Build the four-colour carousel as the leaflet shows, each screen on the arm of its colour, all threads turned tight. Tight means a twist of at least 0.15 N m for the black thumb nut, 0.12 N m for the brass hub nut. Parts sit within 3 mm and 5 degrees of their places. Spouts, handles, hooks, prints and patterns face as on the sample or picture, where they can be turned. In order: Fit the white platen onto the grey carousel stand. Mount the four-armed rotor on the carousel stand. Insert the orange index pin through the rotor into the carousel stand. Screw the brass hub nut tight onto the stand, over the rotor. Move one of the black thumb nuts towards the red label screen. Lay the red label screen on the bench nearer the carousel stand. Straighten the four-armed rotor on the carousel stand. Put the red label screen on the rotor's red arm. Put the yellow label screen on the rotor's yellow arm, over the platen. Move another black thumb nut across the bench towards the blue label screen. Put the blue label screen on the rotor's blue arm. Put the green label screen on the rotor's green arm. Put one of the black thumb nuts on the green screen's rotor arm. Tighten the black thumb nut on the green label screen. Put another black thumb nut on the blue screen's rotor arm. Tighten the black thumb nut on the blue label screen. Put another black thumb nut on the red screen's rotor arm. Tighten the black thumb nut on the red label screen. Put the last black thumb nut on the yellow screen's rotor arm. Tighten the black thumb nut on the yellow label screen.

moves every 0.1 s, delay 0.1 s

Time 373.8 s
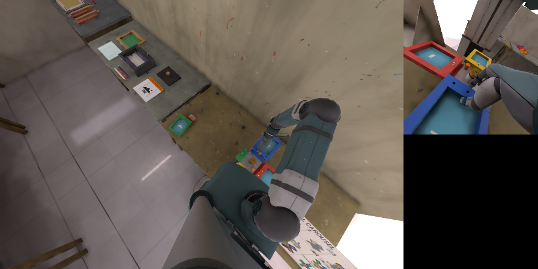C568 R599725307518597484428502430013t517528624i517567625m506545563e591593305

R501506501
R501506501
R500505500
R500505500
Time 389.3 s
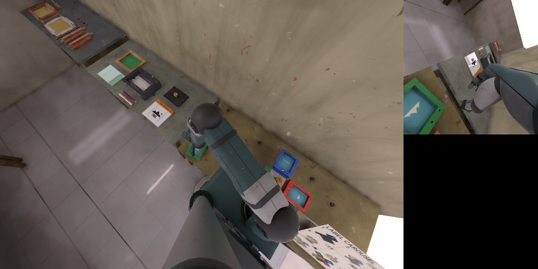C568 R477729335517594529413500550020t515522624i516571625m506543574e503591298

R500540501501499499500
R500536501501499500500
R500527500501499500500
R500518500
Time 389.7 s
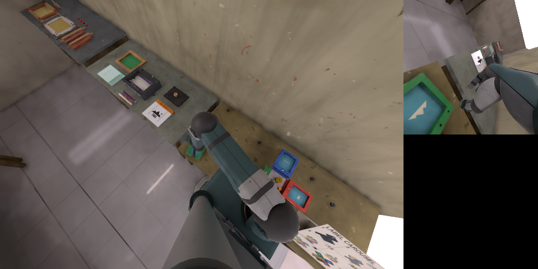C568 R477746336517594530413500549020t515522624i516571625m506543574e502607300

R500509500
hold
hold
hold
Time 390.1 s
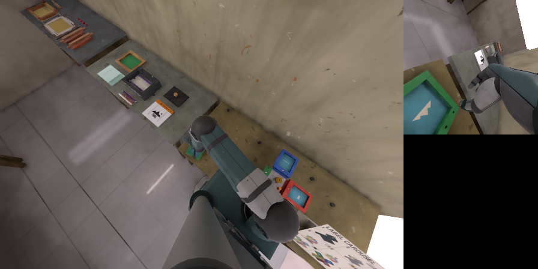C568 R477751336517593531412500548020t515522624i516571625m506543574e502612301

hold
R500502500
R500508500e499508500
R500517500e500517500
R500524499e500524500
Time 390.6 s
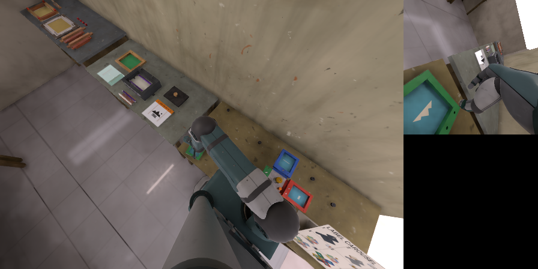C568 R477751336517593531412500548020t515522624i516571625m506543574e501612301

R500525500e500525500
R500523500e500523500
R501518499e499517501
R501509499e499509501
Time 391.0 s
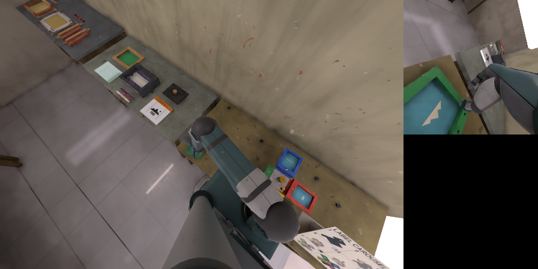C568 R477752336517593531412500548020t515522624i516571625m506543574e502612300

R500502500
hold
hold
hold
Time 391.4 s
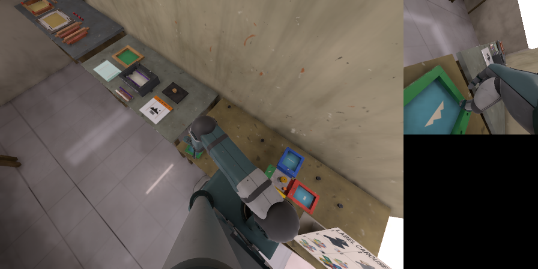C568 R477751336517593531412500548020t515522624i516571625m506543574e501612300

R500507500t500501500i500499500
R501514500t500502500
R501516500t500507499i500494499m500500498
R500514500t500501500i500499500m500501500
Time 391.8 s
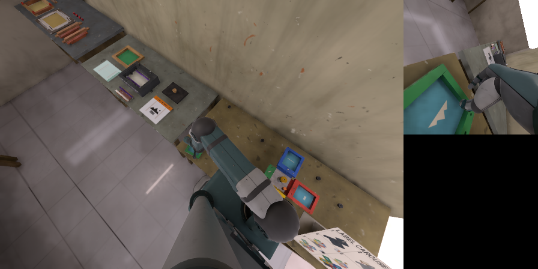C568 R477754336517593531412500548018t515524624i516570625m506543574e502615300

R500512500t500506499i500494499m500500499
R500510500t500500501i500501500m500500501
R500507500t500505499i500495499m500500499
Rt500499500i500500501m500500501
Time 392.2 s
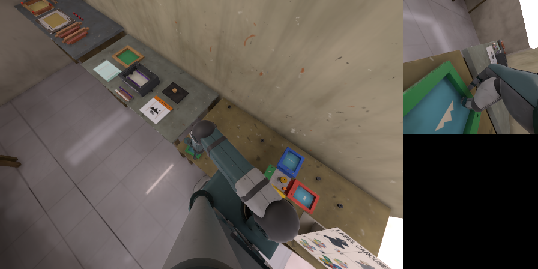C568 R477759336517593531412500548012t515528624i516567624m506543574e502621300

R500500499t500506499i500494499m500500498
Rt500500501i500502501m500500501
Rt500505499i500497499m500500499
Rt500502501i500499501m500500502
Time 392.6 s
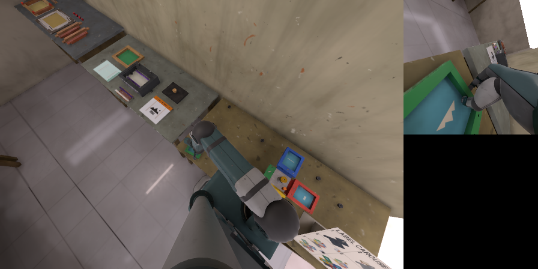C568 R477760336517593531412500548009t515531624i516564625m506543573e502621300

hold
Rt500497501i500498501
Rt500502499i500498499m500500499
Rt501508497i501493497m500500497
Rt501513496i502489496
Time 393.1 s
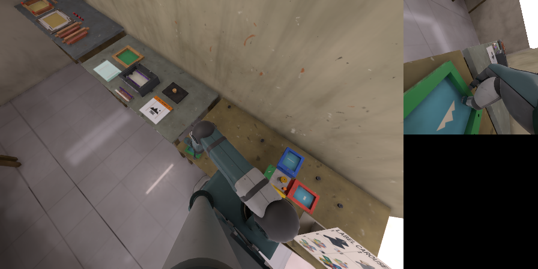C568 R477760336517593531412500548007t515531624i516562625m506543574e502621300

Rm500500497
Ri501489497m500500497
Rm500500497
Rt500511497m500500497
Rt501512497m500500497
R501500500
R503499499499502501500i502488496m500500497
